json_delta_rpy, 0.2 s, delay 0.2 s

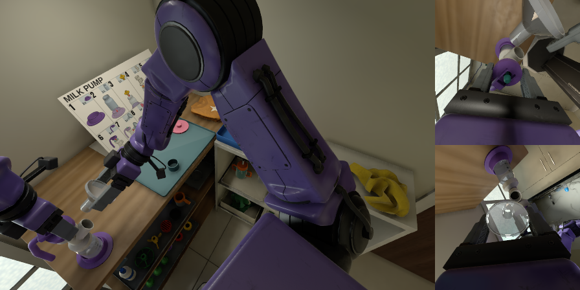R 487 -23 936, 12 86 -50, -91 30 30, 79. L 471 81 937, 0 0 -100, -91 -41 0, 58. Base. Camera 103 -56 1402, 45 -47 -75, -72 -69 0

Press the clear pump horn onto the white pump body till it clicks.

{"right": {"position": {"x": -7.8, "y": 7.3, "z": -6.8}, "rotation": {"roll": -0.4, "pitch": 0.4, "yaw": 0.1}, "grip": 0.70}, "left": {"grip": 0.48}}
